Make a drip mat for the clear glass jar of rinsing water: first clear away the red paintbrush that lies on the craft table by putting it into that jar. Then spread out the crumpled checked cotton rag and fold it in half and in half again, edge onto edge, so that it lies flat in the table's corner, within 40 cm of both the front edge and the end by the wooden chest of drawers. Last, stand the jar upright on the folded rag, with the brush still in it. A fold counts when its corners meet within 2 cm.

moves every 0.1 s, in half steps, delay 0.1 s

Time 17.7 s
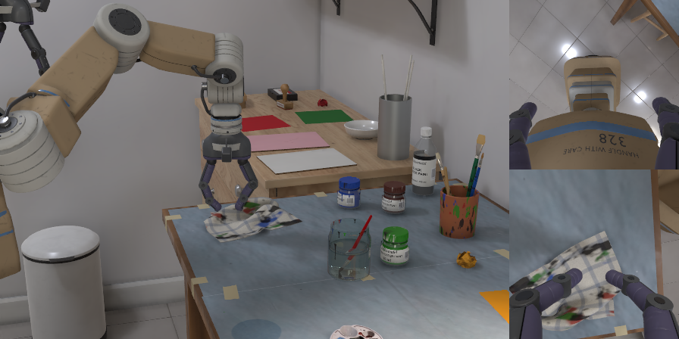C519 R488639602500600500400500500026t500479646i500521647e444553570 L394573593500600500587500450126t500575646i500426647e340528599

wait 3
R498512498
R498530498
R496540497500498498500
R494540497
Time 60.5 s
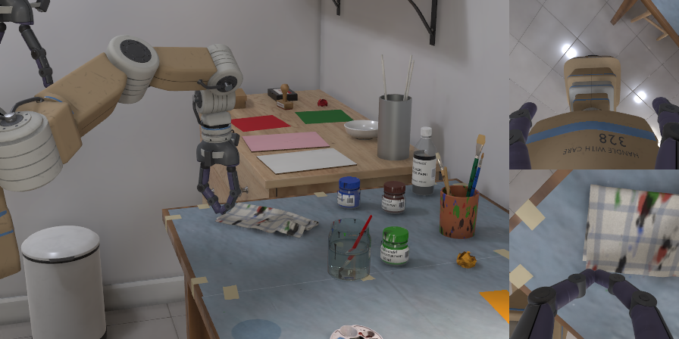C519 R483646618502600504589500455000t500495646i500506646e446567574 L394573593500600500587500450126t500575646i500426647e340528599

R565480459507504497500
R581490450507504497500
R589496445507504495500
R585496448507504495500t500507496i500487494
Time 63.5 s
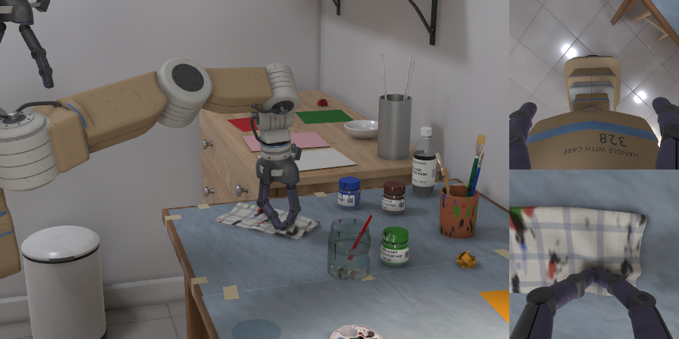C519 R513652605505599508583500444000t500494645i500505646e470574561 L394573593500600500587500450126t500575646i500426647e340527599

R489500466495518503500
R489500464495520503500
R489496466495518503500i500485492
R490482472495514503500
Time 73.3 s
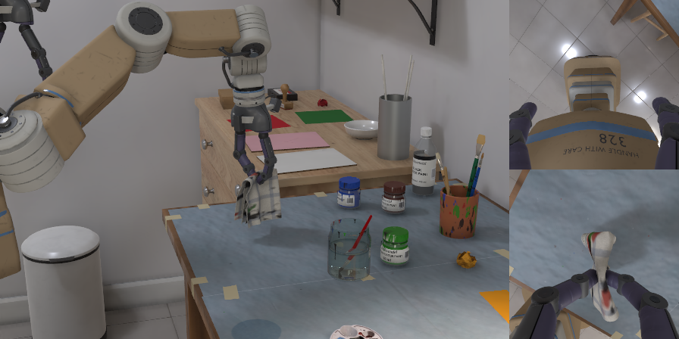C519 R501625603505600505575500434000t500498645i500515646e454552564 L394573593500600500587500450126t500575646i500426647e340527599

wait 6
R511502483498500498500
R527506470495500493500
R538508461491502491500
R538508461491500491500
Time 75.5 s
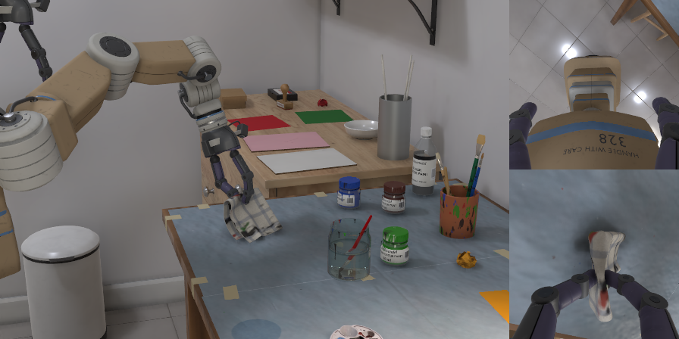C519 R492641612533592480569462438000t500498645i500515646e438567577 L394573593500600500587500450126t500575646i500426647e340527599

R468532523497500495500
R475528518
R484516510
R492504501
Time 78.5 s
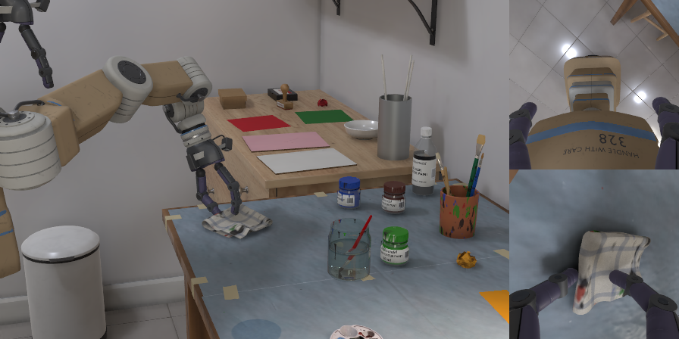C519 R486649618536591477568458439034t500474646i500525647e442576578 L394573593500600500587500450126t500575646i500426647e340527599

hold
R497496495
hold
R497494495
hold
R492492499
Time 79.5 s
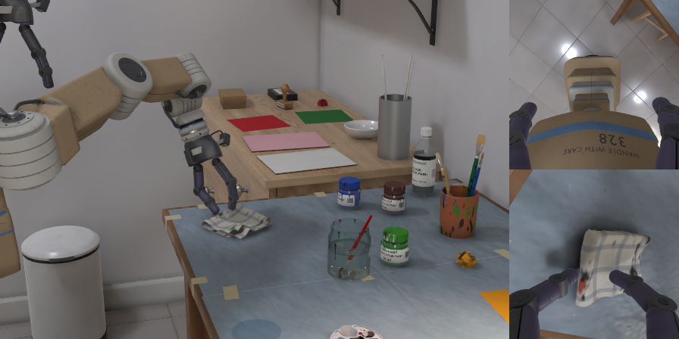C519 R484646620534592479569461439034t500474646i500525647e442574577 L394574593500600500587500450126t500575646i500426647e340527599

R479436495518498517500
R484432485520498517500
R487442482516500515500
R490460484510502512500
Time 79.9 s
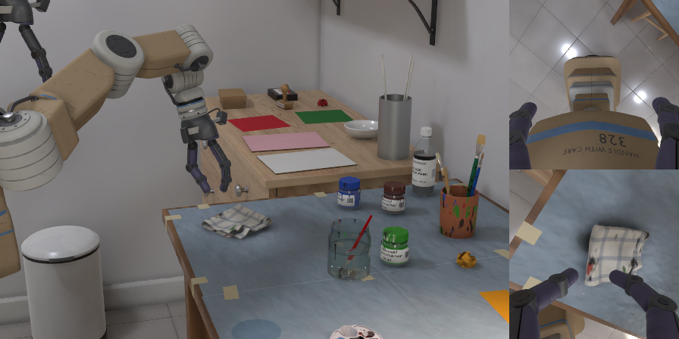C519 R480635620524597491573476436034t500474646i500525647e439564576 L394573593500600500587500450126t500575646i500426647e340527599

hold
R497496493502500502500
R497498495
hold
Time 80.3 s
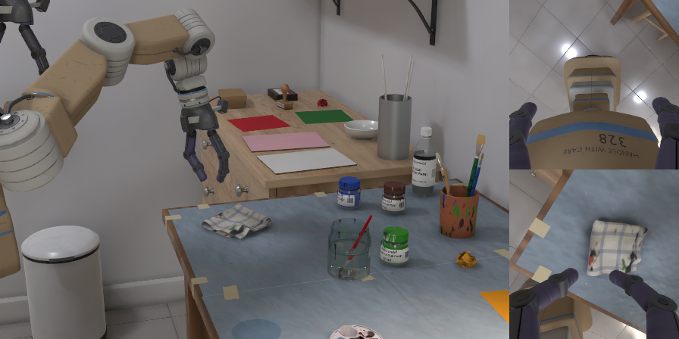C519 R479630619519598495573483434034t500474646i500525647e437559575 L394574593500600500587500450126t500575646i500426647e340527599

hold
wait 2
R497500495
hold
hold
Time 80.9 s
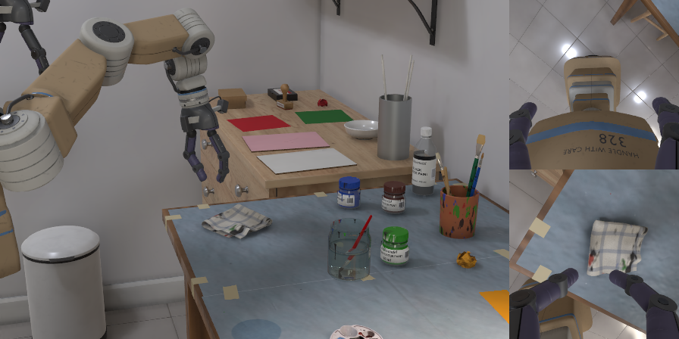C519 R479630619519598495573483434034t500474646i500525647e436559575 L394573593500600500587500450126t500575646i500426647e340527599

hold
R502498490501512504500t500505500i500495500
R509500483502526510500
R516500474505540517500e550484477
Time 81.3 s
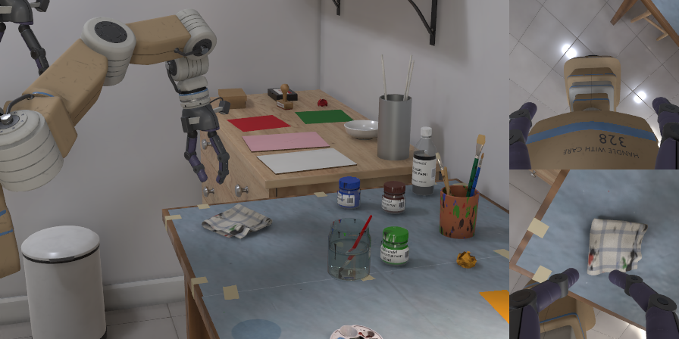C519 R479630618516599495570485430031t500476646i500523647e437559575 L394573593500600500587500450126t500575646i500426647e340527599

R519500469507548519500t500503499i500494498e553480472
R517500466507552521500t500501500i500499500
R519502469507552521500
R519502469507554521500
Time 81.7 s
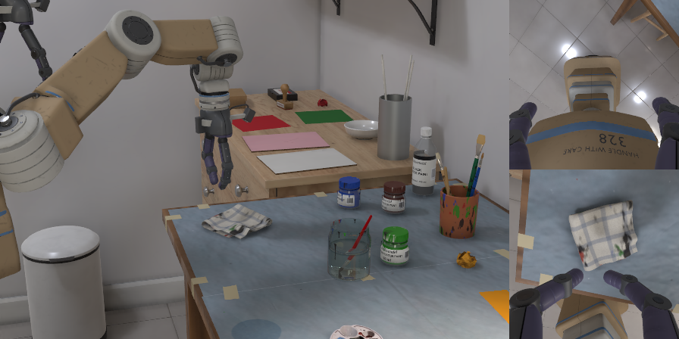C519 R483631612500600497542497410022t500480646i500519646e448556570 L394573593500600500587500450126t500575646i500426647e340527599

R519504469507554521500
R521508469507554523500
R521510471507552521500
R521512471507554521500
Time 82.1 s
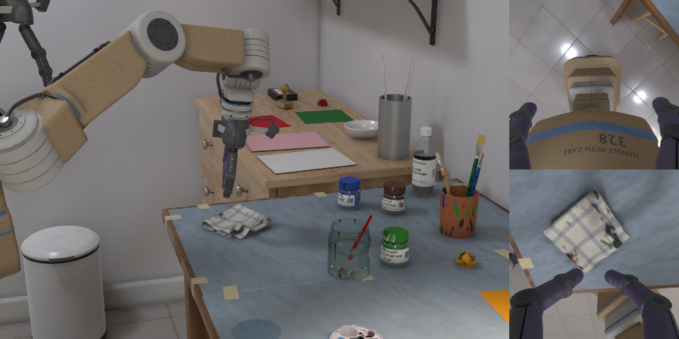C519 R488633607484599505504505400023t500480646i500520647e459554563 L394573593500600500587500450126t500575646i500426647e340527599

R520514473507554521500
R520518475507552521500
R522524477507552521500
R521526479507552521500e536526475
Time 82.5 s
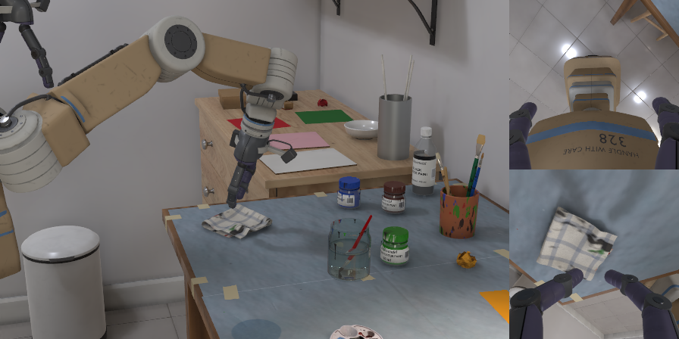C519 R493637602473594518465508407023t500480646i500520647e467555556 L394573593500600500587500450126t500575646i500426647e340527599

R521530479509554522500
R519530481509552522500
R519530481507550521500
R515522484504540517500
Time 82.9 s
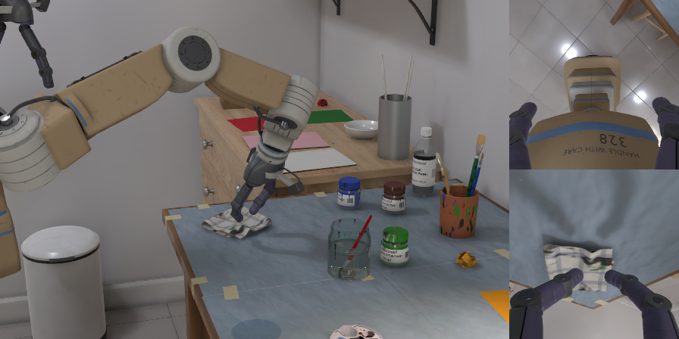C519 R498643599468588535432504427023t500480646i500520647e474559551 L394573593500600500587500450126t500575646i500426647e340527599

R510514489502528510500
R503506494503514505500
hold
hold
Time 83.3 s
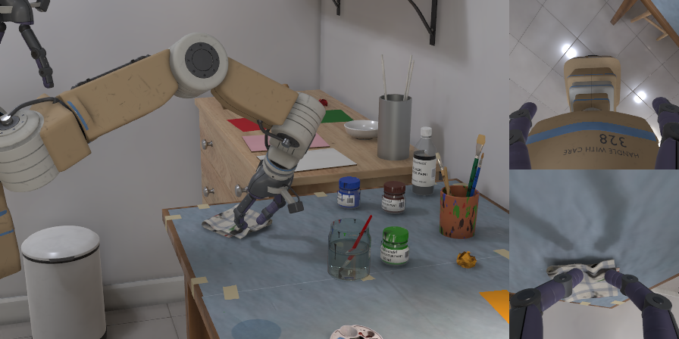C519 R500647597468585542420500440023t500480646i500520647e477561547 L394573593500600500587500450126t500575646i500426647e340527599

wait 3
R496494501
R496492501
hold
R496496499
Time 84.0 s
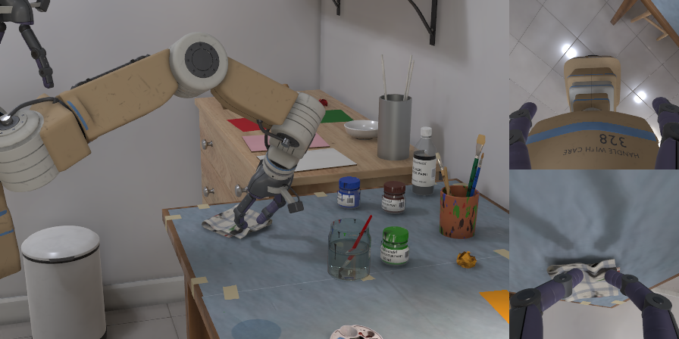C519 R500646597469585542420500440023t500480646i500520647e477560547 L394573593500600500587500450126t500575646i500426647e340527599

hold
R498498500t500495500i500505500
R506500503498502500500t500491500i500509500
R515504508498502498500i500509500
R520508513496502497500
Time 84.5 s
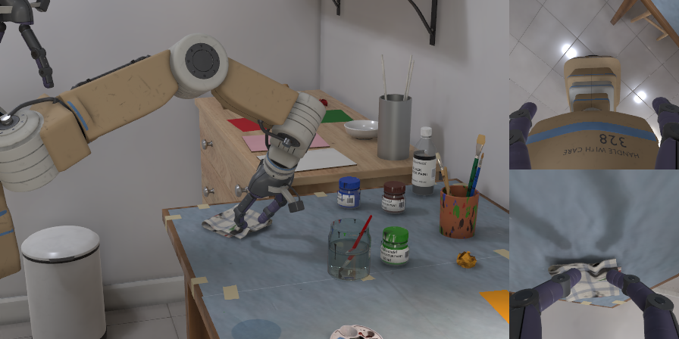C519 R501647598469585542420500441031t500476646i500523647e477561547 L394573593500600500587500450126t500575646i500426647e340527599

R520508513
R514508512498500498500
R505506509
R495504509
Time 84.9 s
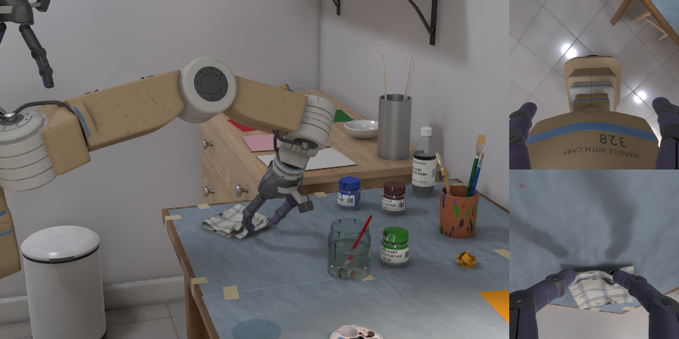C519 R506649601470587540419500441042t500471646i500529647e480572547 L394573593500600500587500450126t500575646i500426647e340527599

R488502512
R484498512
R484496512
R484496510
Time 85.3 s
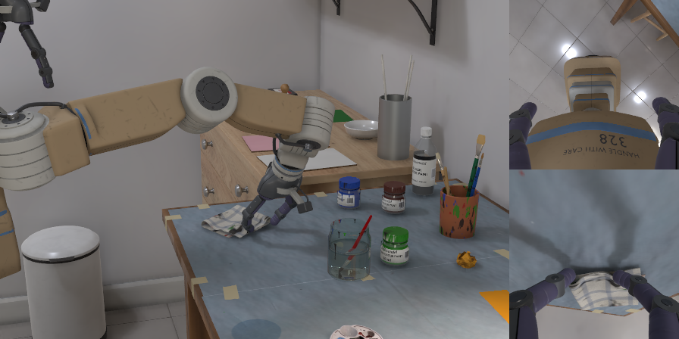C519 R505650604470587540419500441042t500471646i500529647e480575548 L394573593500600500587500450126t500575646i500426647e340527599

R482498509
R487496506
R492496501
hold
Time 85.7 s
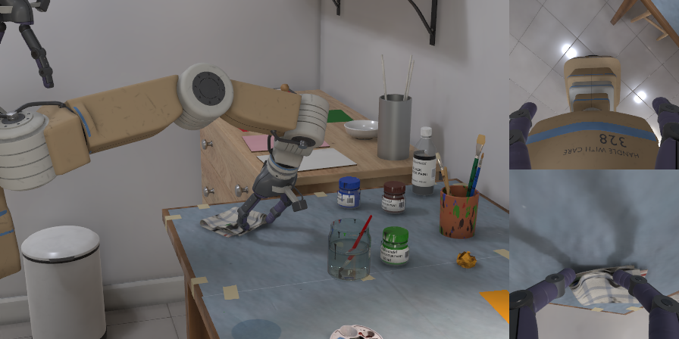C519 R503650606470587540419500441042t500471646i500529647e479574550 L394573593500600500587500450126t500575646i500426647e340527599

hold
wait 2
R492496497
hold
hold
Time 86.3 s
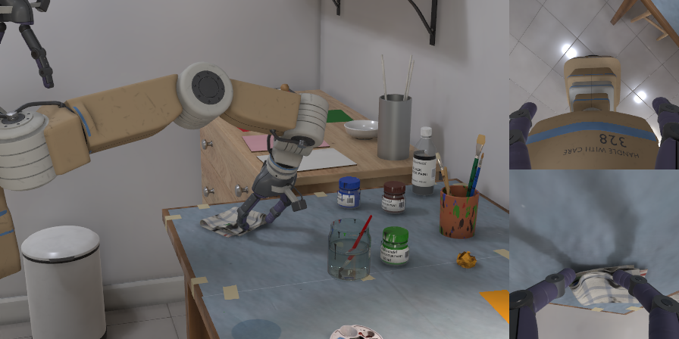C519 R502650606471587540419500441042t500471646i500529647e478573550 L394573593500600500587500450126t500575646i500426647e340527599

R494496497
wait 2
R492496499500510500500
R490496500500518500500
R492494499500518498500
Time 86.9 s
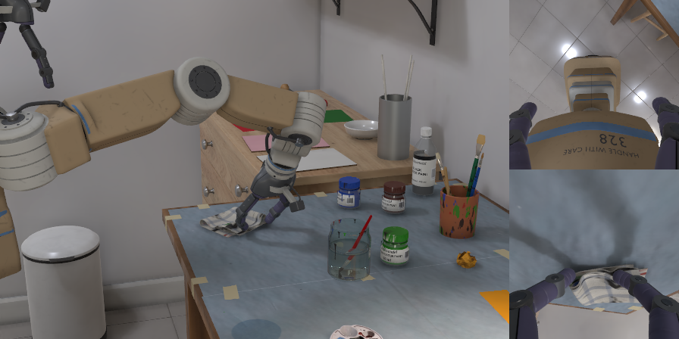C519 R502650606472586542416500445042t500471646i500529647e477572552 L394573593500600500587500450126t500575646i500426647e340527599

R497494495500516498500
R504492488498510500500
R505490483498506500500
R486484484496512499500e475482520
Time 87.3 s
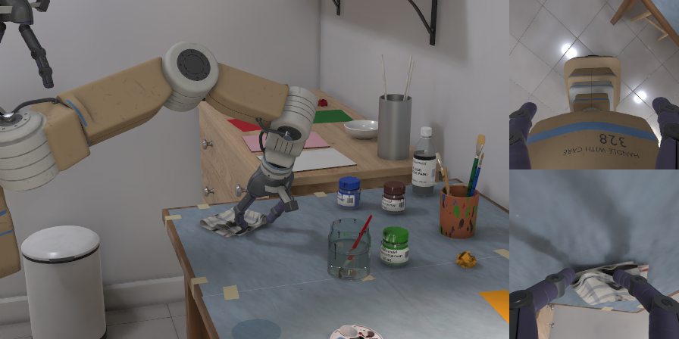C519 R503649605477587544412500453042t500471646i500529647e473567555 L394573593500600500587500450126t500575646i500426647e340527599

R465480489492520497500
R453476493491522495500
R451480490488524496500
R455488489490520497500
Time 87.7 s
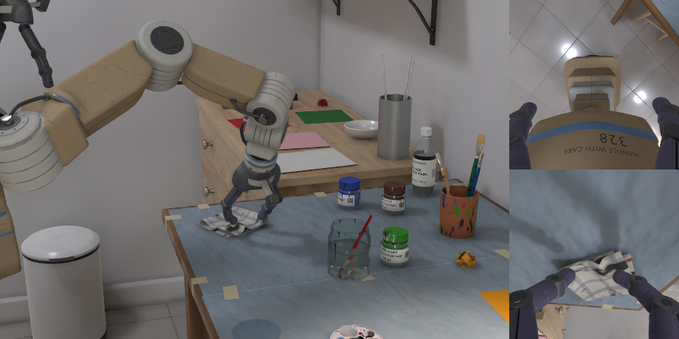C519 R496646603485589542406500466042t500471646i500529647e462559562 L394573593500600500587500451126t500575646i500426647e339527599

R465494491492516497500
R479496495
hold
hold
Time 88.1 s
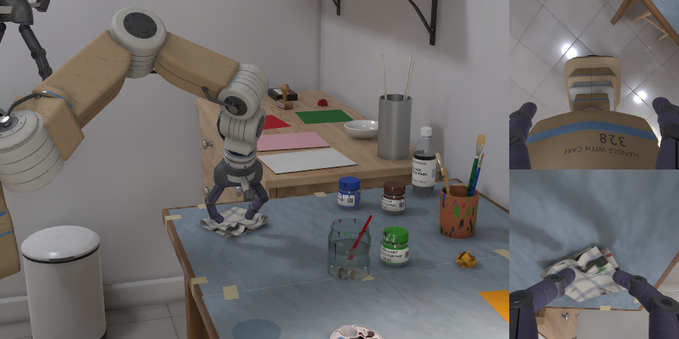C519 R491645601490591540403501475042t500471646i500529647e451554567 L394573593500600500587500450126t500575646i500426647e340528599

hold
hold
hold
R498496500500502500500
hold
